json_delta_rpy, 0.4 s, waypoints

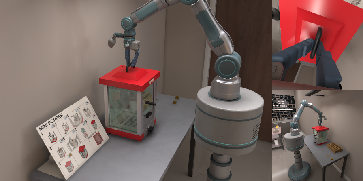R 571 159 442, 0 -1 -100, 97 25 0, 13. Base. Camera -487 1380 959, 59 -71 -39, -77 -64 0

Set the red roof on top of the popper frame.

{"arm": {"position": {"x": -0.4, "y": -1.4, "z": -2.2}, "rotation": {"roll": 0.1, "pitch": 0.0, "yaw": -0.5}, "grip": 0.00}, "base": {"forward": -0.3, "left": 0.0, "turn_left": 0.0}}
